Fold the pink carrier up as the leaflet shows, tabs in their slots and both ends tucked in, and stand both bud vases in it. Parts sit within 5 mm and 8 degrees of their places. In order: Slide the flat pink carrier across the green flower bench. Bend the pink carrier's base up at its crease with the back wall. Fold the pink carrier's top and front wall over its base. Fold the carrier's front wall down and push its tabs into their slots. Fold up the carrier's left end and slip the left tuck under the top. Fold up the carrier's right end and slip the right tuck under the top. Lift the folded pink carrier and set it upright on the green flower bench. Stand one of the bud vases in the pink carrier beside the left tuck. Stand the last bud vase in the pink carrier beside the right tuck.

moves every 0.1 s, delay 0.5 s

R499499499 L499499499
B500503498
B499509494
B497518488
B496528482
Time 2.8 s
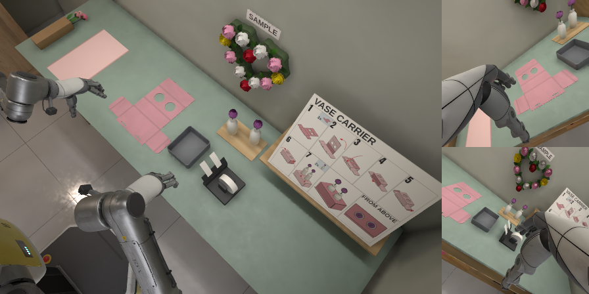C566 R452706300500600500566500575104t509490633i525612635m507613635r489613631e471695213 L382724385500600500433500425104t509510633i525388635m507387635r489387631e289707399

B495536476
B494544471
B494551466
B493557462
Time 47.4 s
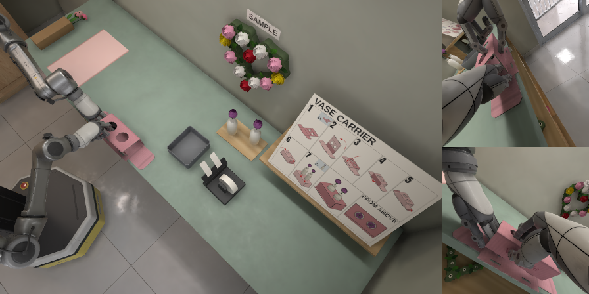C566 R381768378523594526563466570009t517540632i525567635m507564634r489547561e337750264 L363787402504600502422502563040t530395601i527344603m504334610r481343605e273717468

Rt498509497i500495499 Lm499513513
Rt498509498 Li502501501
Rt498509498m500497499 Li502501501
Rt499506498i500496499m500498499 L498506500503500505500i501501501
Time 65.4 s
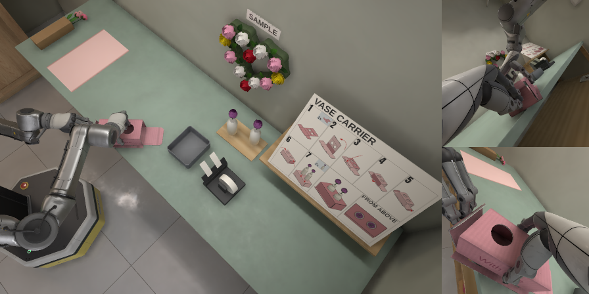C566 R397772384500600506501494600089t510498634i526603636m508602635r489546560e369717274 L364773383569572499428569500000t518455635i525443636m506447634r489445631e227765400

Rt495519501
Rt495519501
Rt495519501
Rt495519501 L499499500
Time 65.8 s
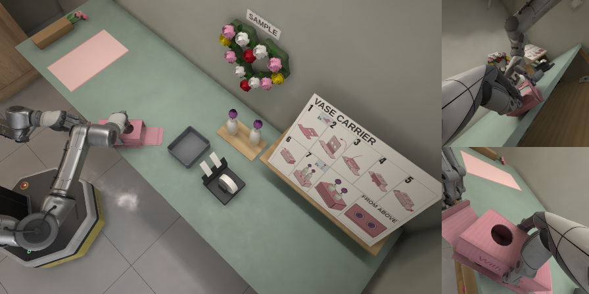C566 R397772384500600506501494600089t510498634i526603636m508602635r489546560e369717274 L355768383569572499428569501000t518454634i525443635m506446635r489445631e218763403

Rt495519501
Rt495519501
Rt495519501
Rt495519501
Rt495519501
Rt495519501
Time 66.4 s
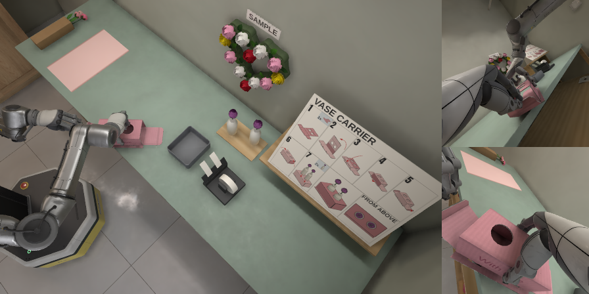C566 R397772384500600506501494600089t510498634i526603636m508602635r489546560e369717274 L354767383569572499428569501000t518454634i525443635m506446635r489445631e218763404

Rt495519501
Rt495519501
Rt496519501
Rt496519501
Rt496519501
Rt496519501
Rt496519501
Rt496519501
Rt496519501
Rt496519501
Rt496519501
Rt496519501
Rt496519501
Rt496519501 L499500500t500496499r500499500
Rt496519501 L500501500t500501499i500499499m500496500r500496500
Rt496519501 L500502500t499506500i500496500m500492501r500493500
Rt496519501 L500502500t499507500i500495500m500492501r500493500
Rt496519501 L500502499
Rt496519501 L501502499
Rt496519501 L502503500
Rt496519501 L504503500
Rt496519501 L506502500
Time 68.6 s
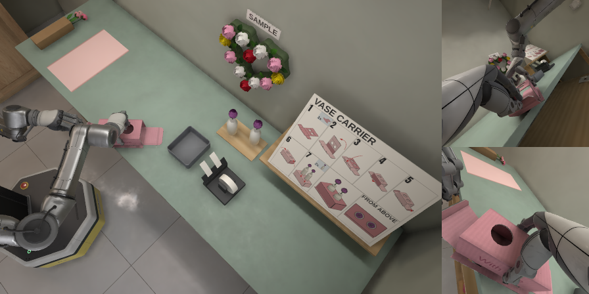C566 R397772384500600506501494600089t510498634i526603636m508602635r489546560e369717274 L354768383569572499428569501001t517457634i525441635m506441635r488440631e217763403

Rt496519501 L508500500
Rt496519501 L511499500m501498500
Rt496519501 L514500499
Rt496519501 L512500499
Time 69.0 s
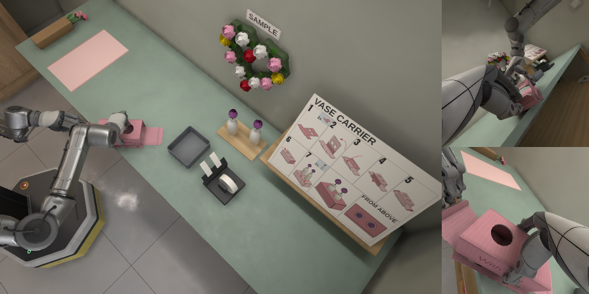C566 R397772384500600506501494600089t510498634i526603636m508602635r489546560e369717274 L355769383569572499428569501007t517461634i525438635m506438636r488437631e218763402

Rt496519501 L508499499m500497502
Rt496519501 L506499500m500497502
Rt496519501 L509498500500500499500m500497502
Rt496519501 L511499500500500496500t500501500m500497502
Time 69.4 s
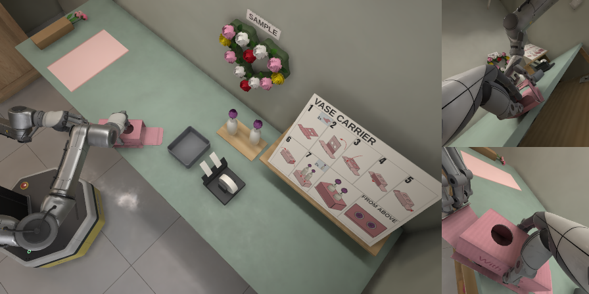C566 R397772384500600506501494600089t510498634i526603636m508602635r489546560e369717274 L359769383569572499428570501007t517461634i525438635m506439634r488437631e222764402

Rt496519501 L511503500500499494500
Rt496519501 L508506499500500495500t499505501
Rt496519501 L504505499500500498500t499507502
Rt496519501 Lt500502501m500503499
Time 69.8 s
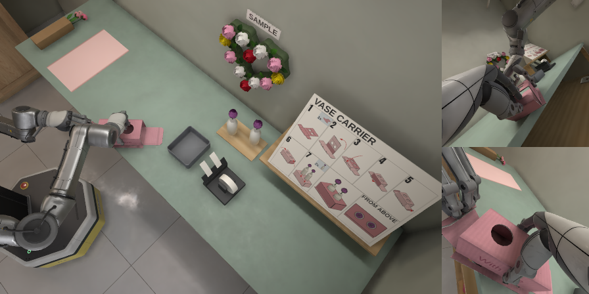C566 R397772384500600506501494600089t510498634i526603636m508602635r489546560e369717274 L362769383570572499428570501006t517460634i525438635m507438635r488437631e226765403

Rt496519501
Rt496519501 Lt500499500m500503499
Rt496519501 Lt500499500i500499501m500503499
Rt496519501 Lm500503499
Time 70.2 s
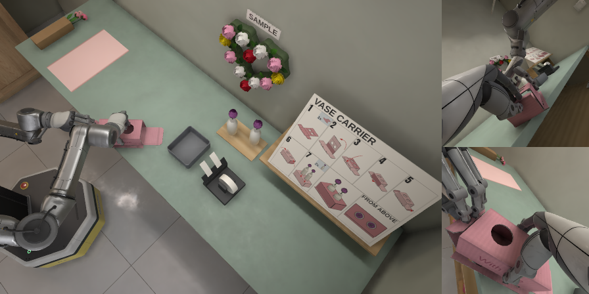C566 R397772384500600506501494600089t510498634i526603636m508602635r489546560e369717274 L366769383574567499433574501009t517461634i525438635m507434637r488437631e228766395

Rt496519501 Lm500503499
Rt496519501
Rt496519501 Lm500503499
Rt496519501 Lt500498499e502500505
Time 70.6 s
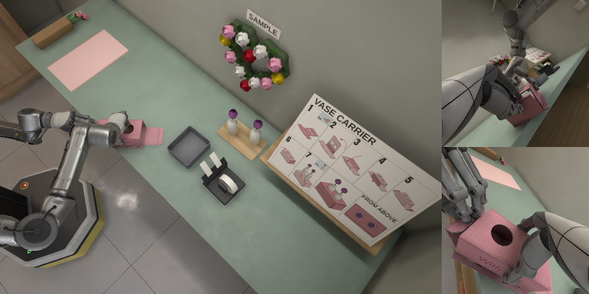C566 R397772384500600506501494600089t510498634i526603636m508602635r489546560e369717274 L366769383574567499433574500010t516463635i525438635m507436636r488437631e228766394

Rt496519501 Li500500499e504499515
Rt496519501 Lm500503498e506498527
Rt496519501 Le508497536
Rt496519501 Le511494541
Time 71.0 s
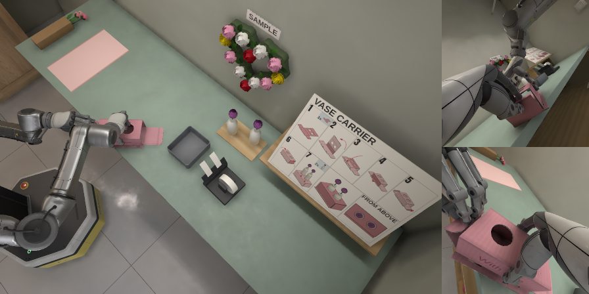C566 R397772384500600506501494600089t510498634i526603636m508602635r489546560e369717274 L366769383574567499433574500010t516463635i525437636m507436636r488437631e228766394

Rt496519501 Lt500497499m499503499e514491546
Rt496519501 L501499500500500498500t500496499i500501500m499501500r500503500e514491539
Rt496519501 L502498501500500494500t501492498i500503499m500502499r500505500e508496517
Rt496519501 L503499500500500491500t501492498e502500502
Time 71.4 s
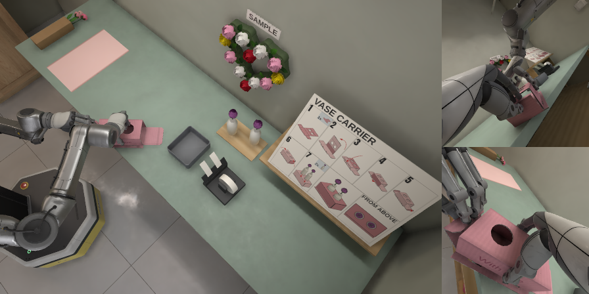C566 R397772384500600506501494600089t510498634i526603636m508602635r489546560e369717274 L366769383574567500433574500009t516463634i525437635m507437635r488437631e228766400

Rt496519501 L502502499500500488500t501493498
Rt496519501 L501504499500501485500t500494498
Rt496519501 L501504500499501483500t500495498r500502499
Rt496519501 L501503500499501483500t500496499i499503499
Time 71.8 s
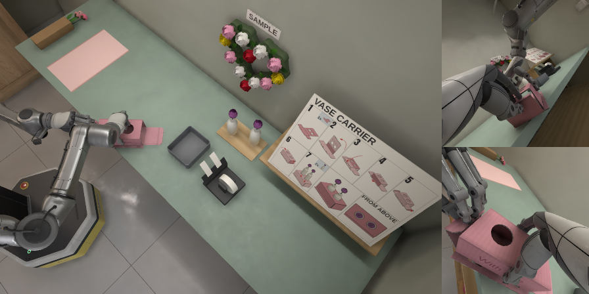C566 R397772384500600506501494600089t510498634i526603636m508602635r489546560e369717274 L367769383576565500435576500009t516462634i525437635m506436635r488438631e233763417

Rt496519501 L501502499500502490500
Rt496519501 L501501499500501497500t500496499
Rt496519501 Lt500496499
Rt496519501 L500500500500500500500t500497499
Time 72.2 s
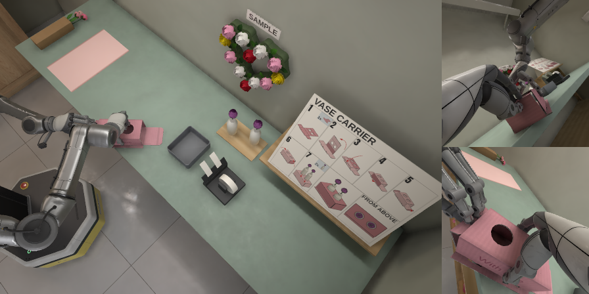C566 R397772384500600506501494600089t510498634i526603636m508602635r489546560e369717274 L368769383587549501451587500006t517460634i525438635m507437635r488440632e235761422

Rt496519501 Lt499497499
Rt496519501 Lt499497499
Rt496519501 Lt500498500i500502500m500501500r500502499
Rt496519501 L500499499500500498500t500499500i500501500r500501500
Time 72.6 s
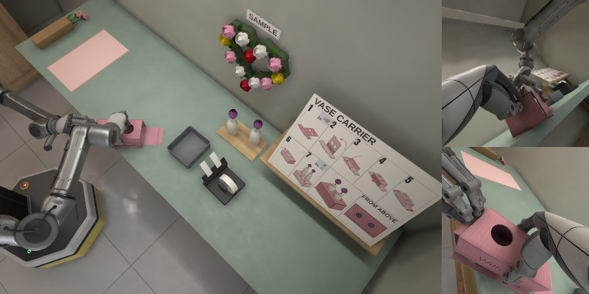C566 R397772384500600506501494600089t510498634i526603636m508602635r489546560e369717274 L368769383593537499463593500005t517459633i524438635m507437635r488440632e241758430

Rt496519501 L500498499500500497500t500501500i500499500m500499500r500499500
Rt496519501 L503496500500500500500
Rt496519501 L505494500500499504500t500501500i500498500m500498500r500498500
Rt496519501 L507492499500499511500t500501500i500498500m500498500r500498500
Rt496519501 L508492499500499516500t500502500i500496500m500494501r500496500
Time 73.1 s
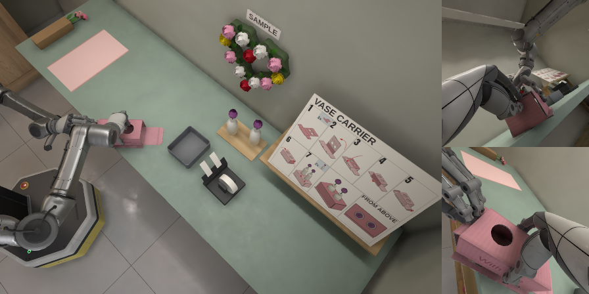C566 R397772384500600506501494600089t510498634i526603636m508602635r489546560e369717274 L368769383593537499463593500006t517459634i525438635m507437635r488440631e241758431

Rt496519501i500491502 L508493499500500516500t499505499i500495500m500488502r500492500
Rt496519501 L508493499500500514500t499506499i500495500m500485504r500491500e490516447
Rt496519501 L508493500500500511500t499506499m500482506
Rt496518501i501489502 L508495500501500508500t499505501m501481507e509504486
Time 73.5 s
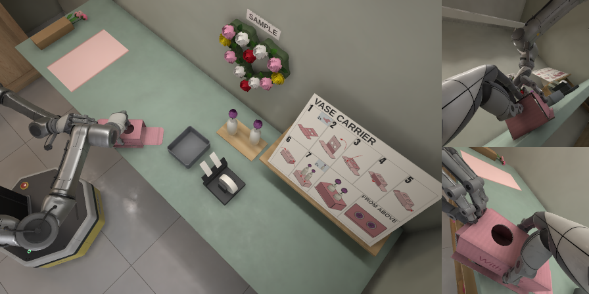C566 R397772384500600506501494600089t510498634i526603636m508602635r489546560e369717274 L370768383592540500460592500009t516462634i525436635m507438633r488439631e242758430

Rt496518501 L505498499501500505500m500493503e509501497
Rt496519501 Li500499501m500503501
Rt496519501 Lt500499500m500506499
Rt496519501i499490501 Lm500505499
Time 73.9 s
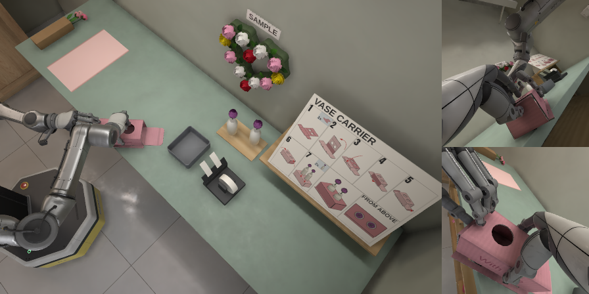C566 R398772384500600506502494600089t510498634i525604636m507602635r489546560e369717274 L372766383580560499440580499017t516468633i525431635m506440629r488430631e236764413

Rt496519501 Lt500498500
Rt496519501
Rt496519501 Lt500499500i500498500m500498500r500498500
Rt496519501 L493494500500500502500t499504500i500495500m500494500r500495500
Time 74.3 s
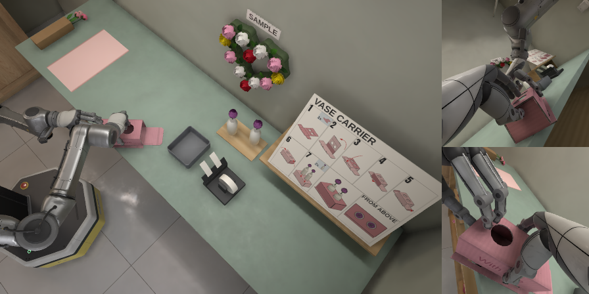C566 R397772384500600506501494600089t510498634i526604636m508602635r489546560e369717274 L374765383576565499435576500028t515472634i525429635m506426636r488428631e238765410

Rt496519501 L486488500500500506500t499508500i500492500m500491500r500492500
Rt496519501 L481486499500500509500t498510500i500490500m500490500r500490500
Rt496519501 L480486500500500510500t498510500i500489500m500490500r500489500
R500499500500506500500t496519501 L484489507500499510500t498510500i500489500m500489500r500489500
R501497500500514500500t496519501 L490492517500498511500t498511500i500489500m500489500r500489500e512486533
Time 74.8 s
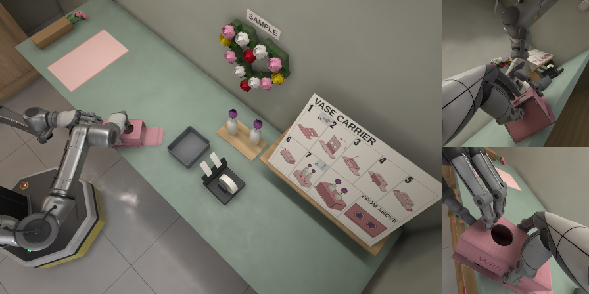C566 R397772384500600506501494600089t510498634i526603636m508602635r489546560e369717274 L374765383576565500435576500027t515471634i525428636m506428635r488427631e238765410

R501496500500518500500t497519501 L493493522500498511500t498511500i500489500m500489500r500489500
R501497501500518499500t497519501m499492499 L494493524500497511500t498511499i500489499m500489500r500489500
R501498501500518499500t497519501 L493493524500497511500t498511499i500489499m500489500r500489500
R501498500500518499500t497519501 L493493524500497511500t498511500i500489500m500489500r500490500
